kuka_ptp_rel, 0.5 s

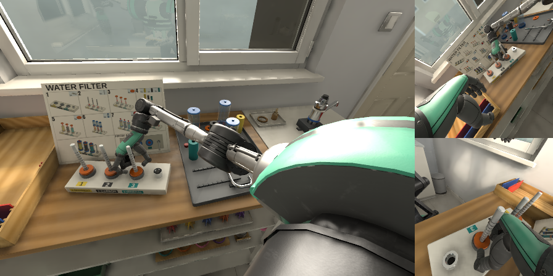R joints 59 22 -36 43 83 -96 -67, 532 -186 52, -36 7 -93, 15 99 2, 30, tips 16 16 107, 16 78 108, 6 43 74, -10 41 65, -21 39 59. L joints -51 124 57 105 118 -47 -16, 496 154 261, -1 0 -100, -58 81 0, 50, tips 15 -14 124, 21 -79 125, 4 -79 125, -12 -80 122, -27 -82 109. Torso joints 297. Base. Head -45 37. Camera 93 -62 542, 52 -57 -64, -71 -70 5

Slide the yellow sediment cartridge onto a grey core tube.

R: PTP_REL {A1 1.62, A2 4.18, A3 2.60, A4 0.58, A5 -1.38, A6 2.74, A7 5.74}
R: GRIP(30.4)
R: SET_ring({ring_x 0.0, ring_y 0.0, ring_z 1.9})
L: PTP_REL {A1 0.04, A2 0.06, A3 -0.01, A4 0.03, A5 -0.04, A6 0.01, A7 0.11}
L: GRIP(50.2)
